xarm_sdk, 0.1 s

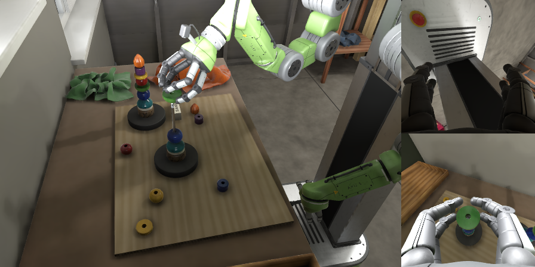R 592 59 1072, 72 36 -59, 45 -90 0, 12, tips 18 -16 144, 18 12 142, -18 29 147, -18 -30 146. L 88 67 508, -33 -46 -82, 4 -88 48, 126, tips 18 74 147, 18 -74 147, -18 -74 147, -18 74 147. Base. Camera 624 698 1489, -13 -74 -66, -99 17 0
right.set_servo_cartesian([591.5, 58.8, 1072.2, -179.8, -54.0, 26.3])
right.set_gripper_position(84)
right.move_thumb(18.4, -16.3, 143.7)
right.move_index(18.4, 12.2, 142.3)
right.move_middle(-18.4, 29.4, 146.6)
right.move_ring(-18.4, -30.2, 146.3)
left.set_servo_cartesian([88.1, 67.0, 507.5, 150.0, 17.8, -7.7])
left.set_gripper_position(850)
left.move_thumb(18.4, 74.0, 146.6)
left.move_index(18.4, -74.1, 146.5)
left.move_middle(-18.4, -74.1, 146.5)
left.move_ring(-18.4, 74.1, 146.5)
base.move(0.0, 0.0, 0.0)

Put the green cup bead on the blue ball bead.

right.set_servo_cartesian([592.6, 60.8, 1068.6, -179.8, -54.0, 26.3])
right.set_gripper_position(82)
right.move_thumb(18.4, -16.2, 143.7)
right.move_index(18.4, 11.9, 142.2)
right.move_middle(-18.4, 11.1, 141.7)
right.move_ring(-18.4, -12.1, 141.8)
left.set_servo_cartesian([88.0, 67.1, 507.6, 150.0, 17.8, -7.7])
